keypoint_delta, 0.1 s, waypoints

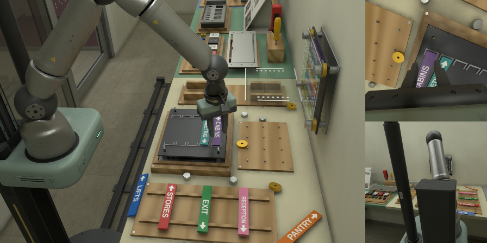R 62 692 892, 4 100 3, -95 4 -30, 32. Base. Camera 786, -4 59 81, 100 7 0

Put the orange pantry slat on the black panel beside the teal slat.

R511502471500499511506501496 B500500500
